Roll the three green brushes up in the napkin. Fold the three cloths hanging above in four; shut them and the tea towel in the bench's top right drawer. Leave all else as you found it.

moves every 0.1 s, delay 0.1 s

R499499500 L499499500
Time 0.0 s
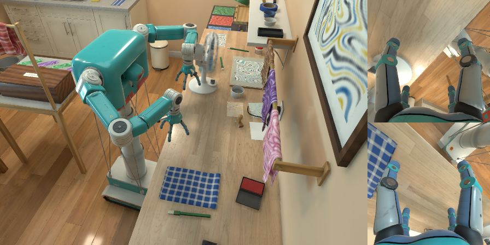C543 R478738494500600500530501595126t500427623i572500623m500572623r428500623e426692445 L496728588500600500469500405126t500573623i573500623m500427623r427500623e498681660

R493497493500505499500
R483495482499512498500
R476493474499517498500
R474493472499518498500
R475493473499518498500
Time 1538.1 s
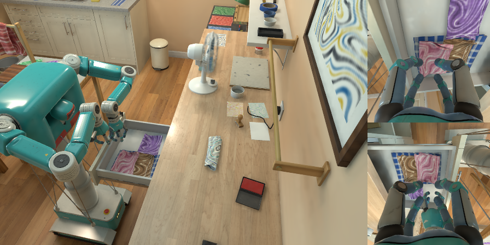C543 R392743482513599506445502583034t500476623i524500623m500524623r476500623e377700408 L397774514510599489584498555035t500524623i524500623m500476623r476500623e404718591

R499495500e500496500 L500498500
hold
hold
L498498501t500501500i501500500m500499500r499500500
L490498507502500501500
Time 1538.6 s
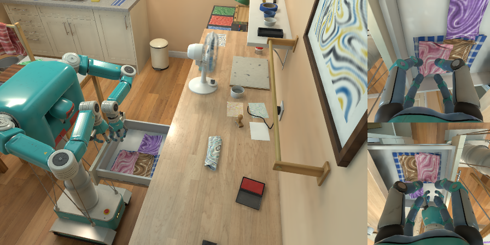C543 R392741482513599506445502583034t500476623i524500623m500524623r476500623e377698408 L398774514510599489584498555035t500524623i524500623m500476623r476500623e404717591

L481498513503500503500
L476498515504500503500
L476498516504500503500
L476498515504500504500
L476498516504499504500
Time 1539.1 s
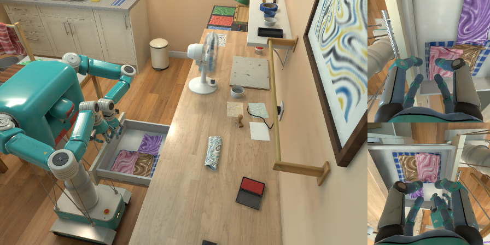C543 R392741482513599506445502583034t500476623i524500623m500524623r476500623e377698408 L389773520506600494584498555036t500525623i525500623m500475623r475500623e403718593

L477499515504499503500
L478499515503500503500
L480500513502500503500
L482501512501500503500
L483502511501500503500
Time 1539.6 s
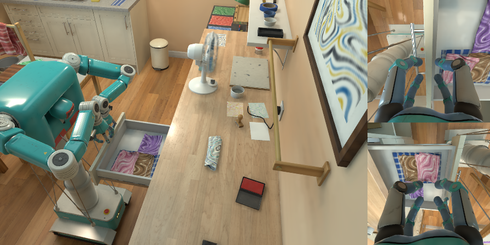C543 R392741482513599506445502583034t500476623i524500623m500524623r476500623e377698408 L377773528500600500583500555036t500525623i525500623m500475623r475500623e402720596

L483503511501500503500
L485504510501500503500
L487504509501500503500
L490506507
L492508504500500501500
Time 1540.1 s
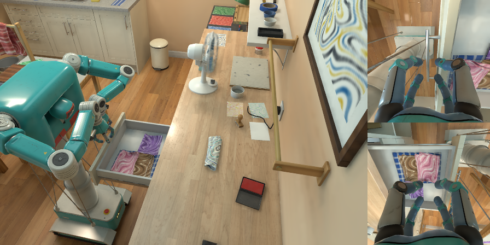C543 R392741482513599506445502583034t500476623i524500623m500524623r476500623e377698408 L369776534494600502583504555036t500525623i525500623m500475623r475500623e399723600

L495509502
L496510501
L497511501
L498510501
L498505501
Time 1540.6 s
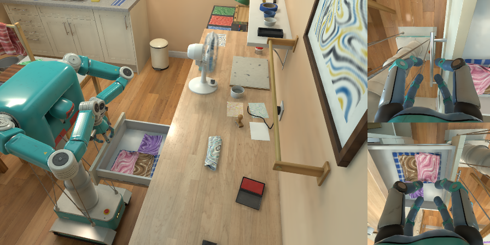C543 R392741482513599506445502583034t500476623i524500623m500524623r476500623e377698408 L366781535493600502583505555036t500525623i525500623m500475623r475500623e397726601

hold
hold
hold
L499507500499500495500t500499500i499500500m500501500r501500500
L498516500498500490500t500499500
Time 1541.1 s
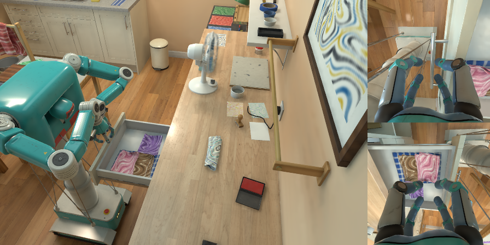C543 R392741482513599506445502583034t500476623i524500623m500524623r476500623e377698408 L366783535494600501583504555036t500525623i525500623m500475623r475500623e396727602

L497519501498500489500t500496499i494500498m500507498r506500498
L498519501498500489500t500499500i499500500m500501500r501500500
L499517500497500488500
L499515500497500489500m500499500r499500500
L500515500498500490500r500500501
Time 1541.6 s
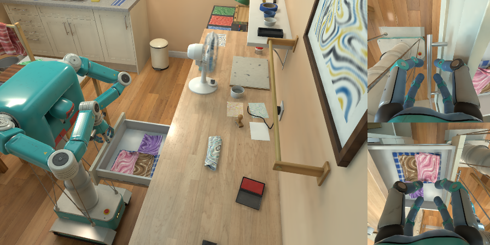C543 R392741482513599506445502583034t500476623i524500623m500524623r476500623e377698408 L366794535515599497583490556032t500523623i523500623m500478623r477500623e392734601

L501515500498500490500
L501512500499500492500
L501509500499500494500
L502508500499500495500r500500499
L502508500499500495500
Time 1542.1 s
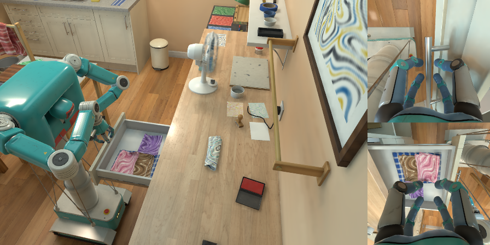C543 R392741482513599506445502583034t500476623i524500623m500524623r476500623e377698408 L367801535529596494580479556032t500523623i523500623m500478623r477500624e388739600

L502508500499500495500
L501508500499501496500
hold
L500501500500500499500
hold
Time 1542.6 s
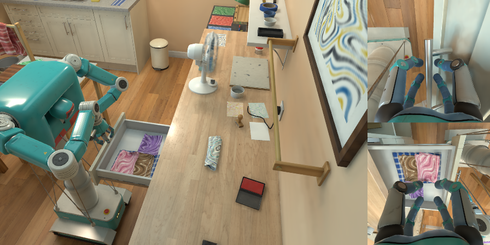C543 R392741482513599506445502583034t500476623i524500623m500524623r476500623e377698408 L368804535535593493579475556032t500523623i523500623m500478623r477500623e386741600

Lt500495500i495500500m500504500r504500500
hold
Lt500495500i495500500r504500500
Lt500495500i495500500m500504500r504500500
Lt500495500i495500500m500504500r504500500
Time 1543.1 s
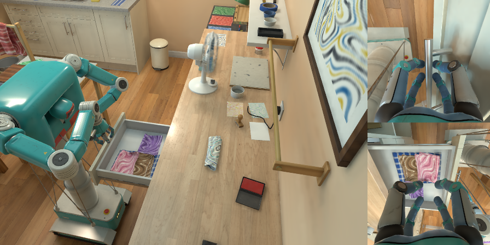C543 R392741482513599506445502583034t500476623i524500623m500524623r476500623e377698408 L368805534535593493579475556023t500518623i518500623m500481623r481500623e386741599

Lt500495500i495500500m500504500r504500500
Lt500495500i495500500m500504500r504500500
Lt500495500i495500500m500504500r505500500
Lt500495500i495500500m500504500r505500500
Lt500495500i494500500m500504500r505500500
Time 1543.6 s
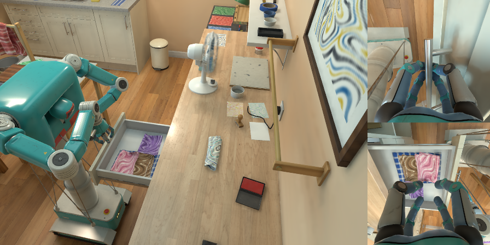C543 R392741482513599506445502583034t500476623i524500623m500524623r476500623e377698408 L368805534535593493579475556009t500510623i511500623m500487623r487500623e386741599

Lt500495500i494500500m500505500r505500500
Lt500501500i494500500m500505500r505500500
Lt500501499i494500499m500505500r506500500
Lm500506500r506500500
Lt500497498i495500497m500503498r503500498
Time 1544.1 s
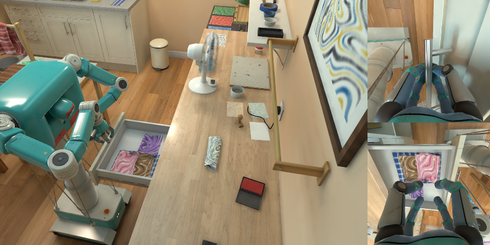C543 R392741482513599506445502583034t500476623i524500623m500524623r476500623e377698408 L368805534535593493579475556004t500509624i507500625m500491624r492500624e386741599

Lt500494498i491500495m500506496r507500496
Lt500494498i491500495m500506496
Lr506500496
Lt500491496i486500492m500511494r511500493
Lt500492496i487500493m500510494r510500494
hold
L500498500
L503498499
L506499499
L509499498500500499500
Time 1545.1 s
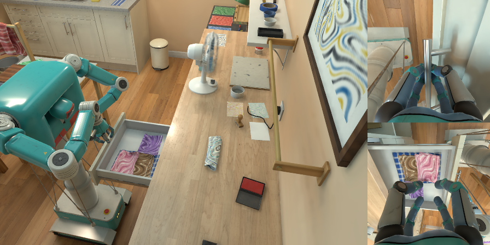C543 R392741482513599506445502583034t500476623i524500623m500524623r476500623e377698408 L368805534535594493579475556001t500507623i506500624m500493623r494500623e387741599

L513498497500500497500t500492495i485500491m500512493r512500493
L516498497499500496500t500490494i483500490m500514492r514500492
L517498497499500496500t500489494i481500489m500515491r516500491
L518498496499500496500t500488493i480500487m500517490r517500489
L520498496499500495500t500487492i478500485m500519488r519500487
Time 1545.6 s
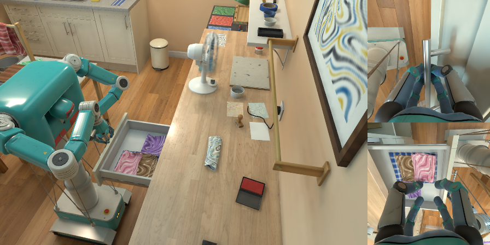C543 R392741482513599506445502583034t500476623i524500623m500524623r476500623e377698408 L375805533539592492578472556000t500507623i506500624m500493623r494500623e388739599

L522498496499500495500t500489493i481500487m500516490r516500489
L523498495499500495500t500496498i491500495m500505497r505500497
L523498495499500495500t500497498i493500496m500504497r504500497
L522498496499500495500t500497498m500504497
L522497496499500495500r505500497
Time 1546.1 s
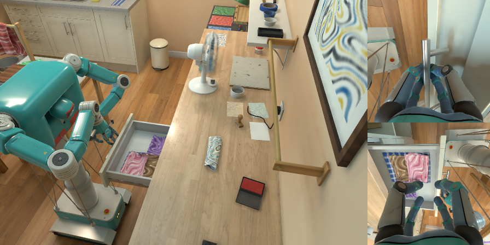C543 R392741482513599506445502583034t500476623i524500623m500524623r476500623e377698408 L385805531546588491575467557002t500508623i507500624m500492623r493500623e390737599

L523497495499500495500
L523497495499500495500m500505498
L523497496499500495500
L522497496499500495500
L522497496499500495500
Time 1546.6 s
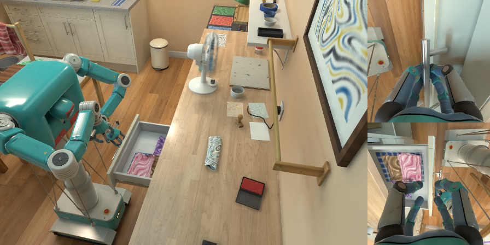C543 R392741482513599506445502583034t500476623i524500623m500524623r476500623e377698408 L395805529553584489572462558002t500508623i507500624m500492623r493500623e392735599

L523497495499500495500
L523497495499500495500
L522497495499500495500
L522497496499500495500
L522497496499500495500
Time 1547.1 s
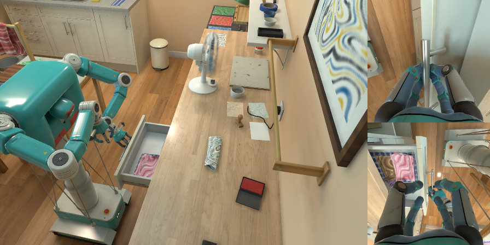C543 R392741482513599506445502583034t500476623i524500623m500524623r476500623e377698408 L406805527559580488569457559002t500508623i507500624m500492623r493500623e393733597

L518497496500500495500
hold
L504497499t500497498
hold
hold
L509497498499501498500
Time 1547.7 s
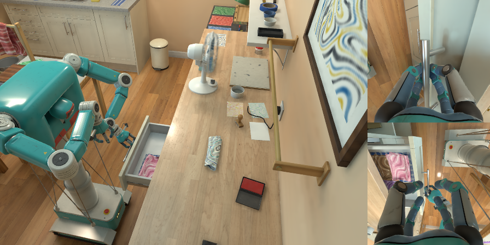C543 R392741482513599506445502583034t500476623i524500623m500524623r476500623e377698408 L412804526563577488567454559003t500508623i507500624m500492623r493500623e394733596

L517497496499501496500m500506497
L523496496499500495500e505495494
L523496495499500494500r504500498
R500499500 L522496496499500494500
L521496496499500494500
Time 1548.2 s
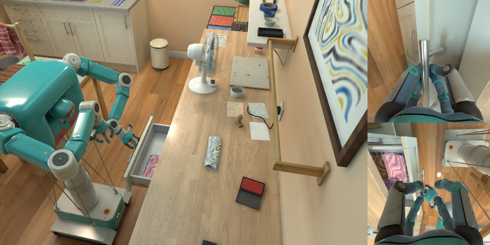C543 R392741482513599506445502583034t500476623i524500623m500524623r476500623e377698408 L420804524569572486564451559002t500508623i507500624m500492623r493500623e395732595

L522497496499500494500
L523497495499500494500
L522496495499500494500
L521496496499500494500
L522496496499500494500i491500496
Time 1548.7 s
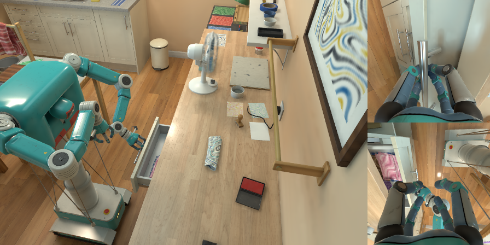C543 R392741482513599506445502583034t500476623i524500623m500524623r476500623e377698408 L430804522575564485558446560002t500508623i507500624m500492623r493500623e396732592

L522496495499500495500
L522496495499500495500
L522495495499501494500t500494497i488500494m500509496r508500496
L522495495499501494500t500489494i481500488m500516491r515500491
L522496495499500494500t500486492i476500484m500520487r520500487
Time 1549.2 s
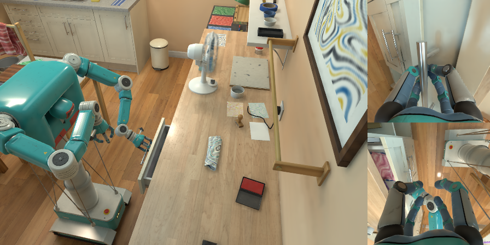C543 R392741482513599506445502583034t500476623i524500623m500524623r476500623e377698408 L441804520581556484553442561001t500507622i507500624m500493623r494500623e396733589

L521496495499500495500e503498490
L521496495499500495500
L522496495499500494500
L522496495499500494500
L519496496499500496500
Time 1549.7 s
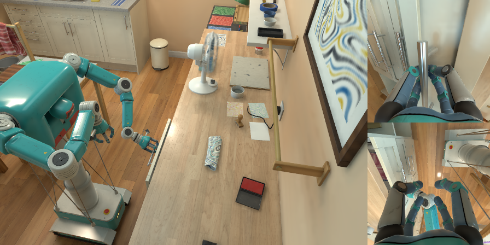C543 R392741482513599506445502583034t500476623i524500623m500524623r476500623e377698408 L452804517586548483547438563000t500506622i506500624m500494622r494500623e396734584

L516496497500500497500
L514496497500500498500
L513496498
L511496498500500499500
L510497498
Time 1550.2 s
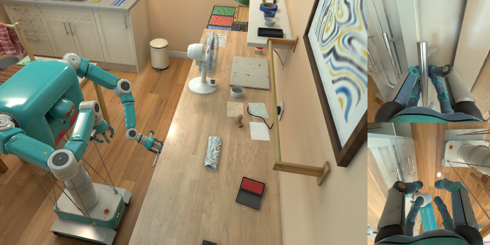C543 R392741482513599506445502583034t500476623i524500623m500524623r476500623e377698408 L459804516588545482545437563000t500506622i506500624m500494622r494500623e396734581

L507497499500500499500
hold
hold
hold
L504496499
L508496498
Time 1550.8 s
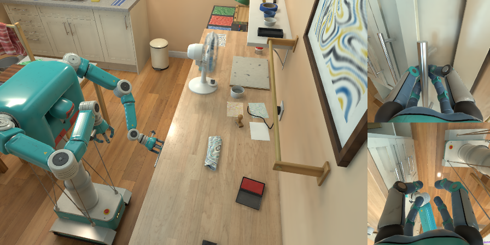C543 R392741482513599506445502583034t500476623i524500623m500524623r476500623e377698408 L461804516588544482545436563000t500506622i506500624m500494622r494500623e396734579

L511496498
L511496498
L510496498
L510496498
L510496498
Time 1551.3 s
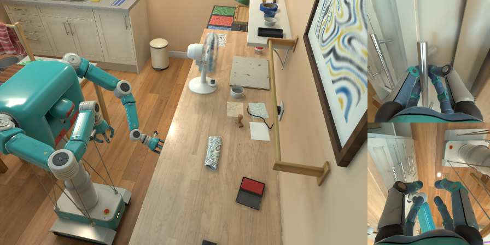C543 R392741482513599506445502583034t500476623i524500623m500524623r476500623e377698408 L465804515588544482545437563000t500506622i506500624m500494622r494500623e397734577

L509496498
L508496498
L505496499
L503497499i477500485
L502497499500500500500
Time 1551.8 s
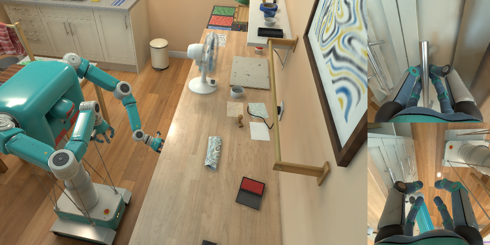C543 R392741482513599506445502583034t500476623i524500623m500524623r476500623e377698408 L469804514588544482544436563000t500506622i506500624m500494622r494500623e397734574

hold
L502497499
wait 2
Lt500493496i486500492m500511494r511500494
Lt500498499i492500496m500504498r504500498
Li492500496
L501497500i492500496
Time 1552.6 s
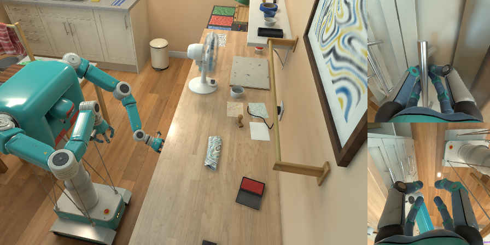C543 R392741482513599506445502583034t500476623i524500623m500524623r476500623e377698408 L470804514588544482544437563001t500507623i507500625m500492623r493500623e397734573

L502497500t500492495i485500491m500512493r512500493
L503497500t500487493i478500486m500519488r519500488
Lt500487492i477500484m500520487r520500487
Lt500487492i477500484
hold
Li477500485
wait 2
L500497500t500491495i483500489m500514492r514500491
L498497501t500499499i496500496m500503498r503500497
L496497501t500506501i506500499m500495500r494500500
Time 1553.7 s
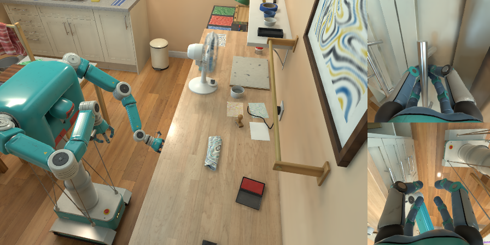C543 R392741482513599506445502583034t500476623i524500623m500524623r476500623e377698408 L470804514588544482544437563000t500506622i506500624m500493623r494500623e397734573

L495497501t500505500i505500499m500495500r495500500
L494498501500500500500t500508500i509500499m500491500r492500500
Lt500504501r495500501
L497499501t500507501i509500500m500492501r493500501
L497499501i505500500m500496500
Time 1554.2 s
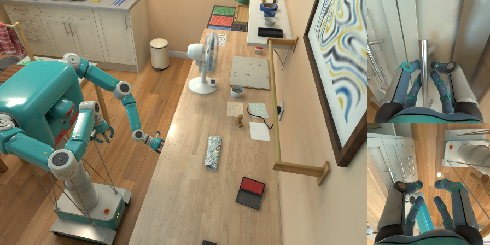C543 R392741482513599506445502583034t500476623i524500623m500524623r476500623e377698408 L469803514588543482544436563017t500515623i515500623m500484623r486500623e397734574

Lt500506500i505500501m500495501r493500500
L498499501500500499500m500497500r496500500
L498499501t500506499i505500500m500494500r493500499
L497499500t500503500i503500500m500497500r496500500
Lt500506500i506500500m500494500r493500500
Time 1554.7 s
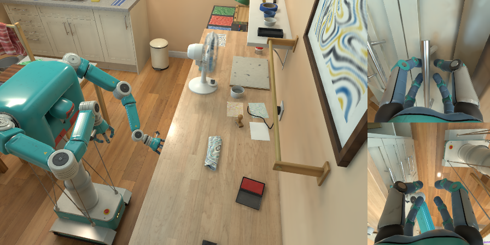C543 R392741482513599506445502583034t500476623i524500623m500524623r476500623e377698408 L468803514589543482544436563032t500523623i522500623m500478623r478500623e396734575

L498498500t500504500r496500500
L498498501500500499500t500506500i507500500m500493500r493500500
L496498501t500503500i504500500m500496500r496500500e501498500
L492496501t500503500i504500500m500496500r496500500
L488492502t500502500
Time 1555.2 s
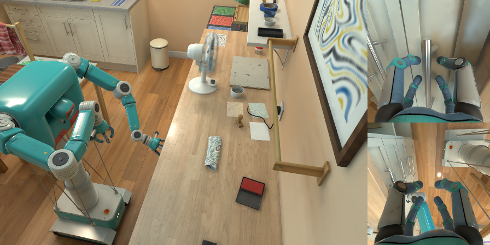C543 R392741482513599506445502583034t500476623i524500623m500524623r476500623e377698408 L466803514589542482543436563045t500530623i529500623m500471623r470500623e397734575

L484492504
L484492504t500501500i501500500m500499500r499500500
L485492503m500499500
L485491503t500504500i504500500m500496500r496500500
L482489505500500503500t500510500i510500500m500490500r490500500
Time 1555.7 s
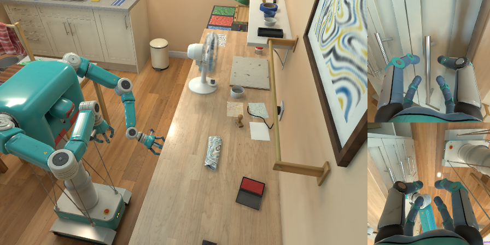C543 R392741482513599506445502583034t500476623i524500623m500524623r476500623e377698408 L459799516589542482543436563050t500532623i532500623m500469623r468500623e397733581

L480487508501500506500
L479486509502500508500m500493500
L479486509502500508500
L479486509502500508500e505485515
L479487509501500508500i501500500r499500500e505485513
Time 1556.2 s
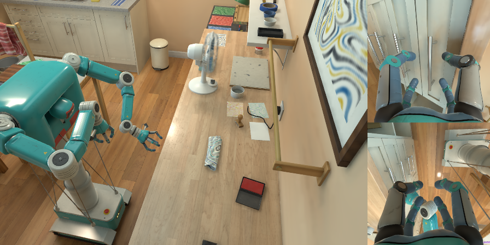C543 R392741482513599506445502583034t500476623i524500623m500524623r476500623e377698408 L448793520583553483551440562069t500541623i541500623m500459623r459500623e399728590

L479487508501500508500
L479487508502500507500
L479486509502500507500
L481487508501500507500
L488491505501500505500
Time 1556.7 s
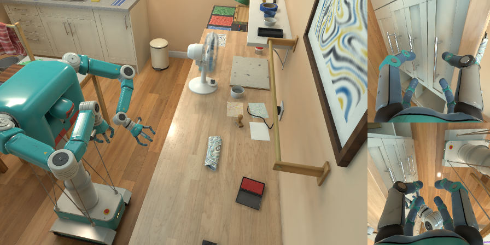C543 R392741482513599506445502583034t500476623i524500623m500524623r476500623e377698408 L437787525575565485559446560069t500541623i541500623m500459623r459500623e401721598

hold
hold
L499499500
hold
hold
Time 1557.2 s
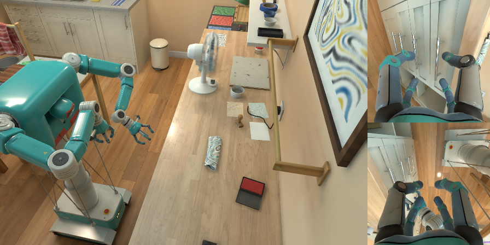C543 R392741482513599506445502583034t500476623i524500623m500524623r476500623e377698408 L435786526573567486560447560069t500541623i541500623m500459623r459500623e401719599

hold
hold
hold
hold
hold
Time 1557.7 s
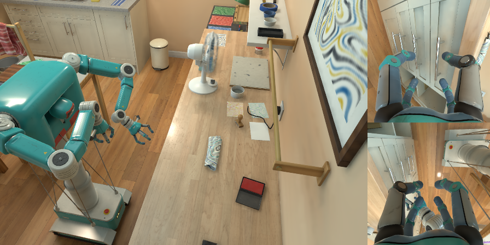C543 R392741482513599506445502583034t500476623i524500623m500524623r476500623e377698408 L435786526573567486560447560069t500541623i541500623m500459623r459500623e401719599

hold
hold
hold
hold
hold
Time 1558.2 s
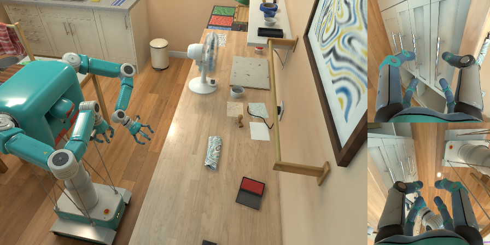C543 R392741482513599506445502583034t500476623i524500623m500524623r476500623e377698408 L435786526573567486560447560069t500541623i541500623m500459623r459500623e401719599

done
